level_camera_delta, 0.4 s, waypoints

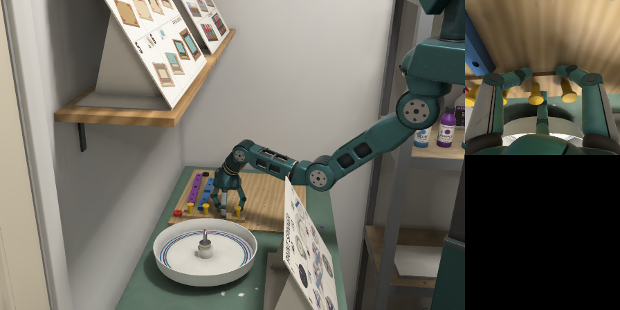R -11 839 1502, -2 99 -10, 75 -5 -66, 50, tips 0 -29 152, 30 17 153, -31 18 159. Base. Camera 869, 0 39 92, 100 -1 0

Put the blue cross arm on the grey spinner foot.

R516502482499499500485t500503499i499500500m513492497
